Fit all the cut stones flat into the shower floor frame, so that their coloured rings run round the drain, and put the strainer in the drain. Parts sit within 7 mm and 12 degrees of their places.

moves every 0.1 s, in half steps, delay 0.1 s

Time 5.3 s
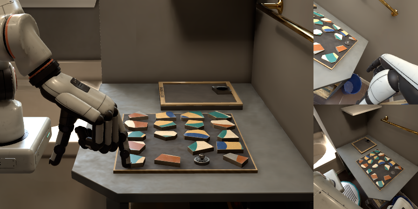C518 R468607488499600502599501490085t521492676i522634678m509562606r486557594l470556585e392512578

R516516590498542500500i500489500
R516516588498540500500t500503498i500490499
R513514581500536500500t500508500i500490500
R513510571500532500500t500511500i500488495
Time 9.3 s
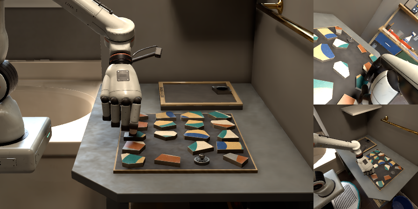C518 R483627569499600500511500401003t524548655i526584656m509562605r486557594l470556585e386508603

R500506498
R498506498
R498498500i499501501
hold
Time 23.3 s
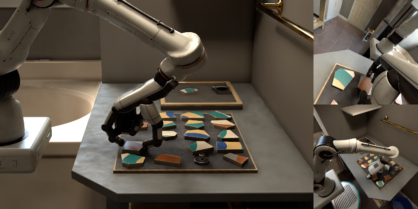C518 R486628549499600500404499527029t523531655i523602657m509562605r486557594l470555585e430527582

hold
hold
R498498500t501509500i500495500
hold
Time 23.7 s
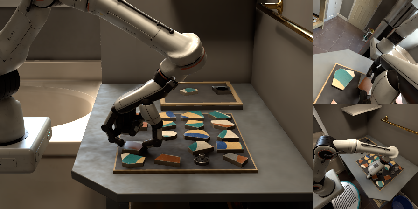C518 R486628549499600500404499527027t523533655i523601657m509562605r486557594l470555585e430526582

hold
Rt501503498i501496498r500500499
Rt501508496i502491496m500500496r500500496l501501497
Rt501514494i502486494m500499495l501501496
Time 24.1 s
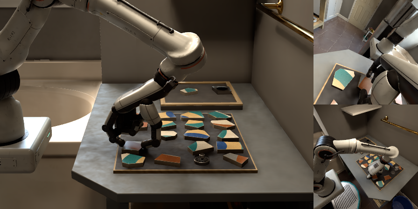C518 R486628549499600500404499527025t524534655i524600657m509562604r486558593l470556584e430527582

Rt501515495i502485495r500500496
Rm500500495r500500496l501501496
Rm500500495r500500496
Rm500500496r500501496l500501497
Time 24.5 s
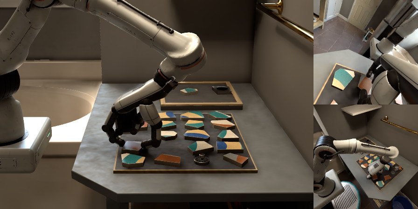C518 R486628549499600500404499527025t524534655i523600657m509561597r486558587l470557579e430527582

Rm500500496r500501496l500501497
R498492500m500500496r499501496l500501497
R498478500m500500496r499501496l500501497
R499462506500494500500m500501497r499501497l500501497
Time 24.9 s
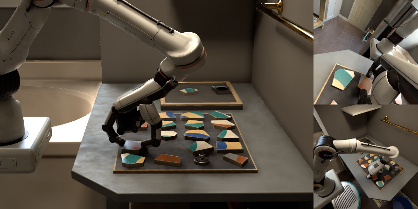C518 R486626549499600500404499527025t524534655i523600657m509561592r486559582l469559575e430526582

R501452516500482500500
R506456535500466500500m500502498r500502498
R509470554500448500500
R511484569500434500500
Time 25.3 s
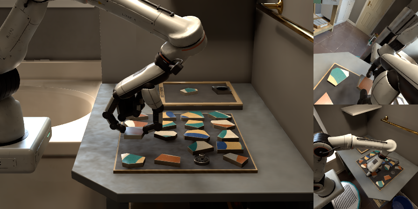C518 R487618555500600500400500502026t524534655i523600657m509563590r486560580l469559573e426522589

R513492579500424500500
R515496583498420500500
R514498585498418500500
R513498583500418500500
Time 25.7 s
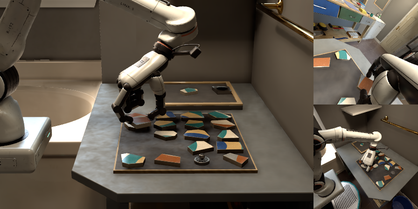C518 R491617573499600500417499445026t524534655i523600657m509563589r486560580l469559573e419517601

R515496581500418500500
R515496581500418500500
R515498583500418498500
R513498583502418498500
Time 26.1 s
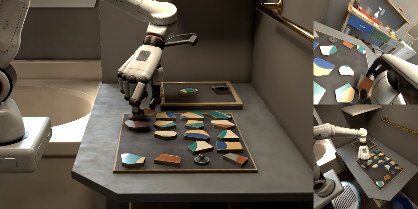C518 R494617591499600499465499406026t524534655i523600657m509563589r486560580l469559573e408512608

R513496583502418498500
R515496583502418498500
R515496583502418498500
R515496583502416498500
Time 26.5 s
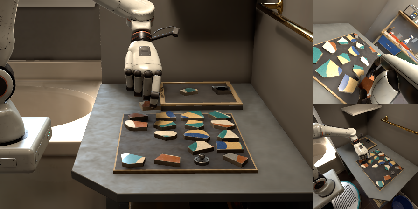C518 R498617609498600498527499404026t524534655i523600657m509563589r486560580l469559573e396510609

R515496581505416497500
R515496581505418497500
R515496581504418499500
R517496582504418499500
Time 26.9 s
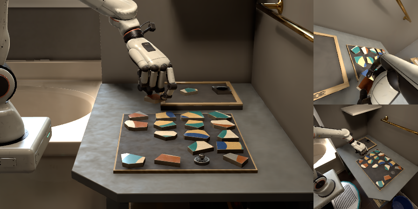C518 R501617628498600498579500439026t524534655i523600657m509563589r486560580l469559573e387508606

R517496580505418497500
R514496573505424497500
R512496563504434499500
R513496557506442499500
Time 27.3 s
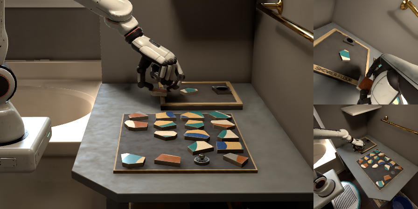C518 R504617644498600497600501491026t524534655i523600657m509563589r486560580l469559573e386508606

R512496549506448499500
R512496540506456499500
R510496536504460499500
R510496538504460499500
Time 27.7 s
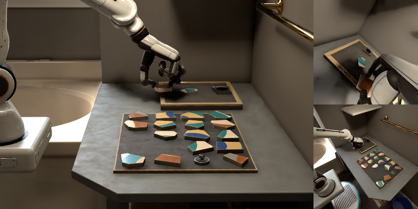C518 R506617655499600498596502528026t524534655i523600657m509563589r486560580l469559573e389508607

R510496538504460499500
R510496538504460501500
R510498538504460501500
R511496542506456501500
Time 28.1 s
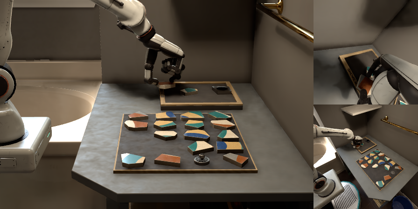C518 R508617664500600497582502557026t524534655i523600657m509563589r486560580l469559573e395509609

R512496549506452501500
R514496553506446501500
R514496563504436503500
R517496572504428503500
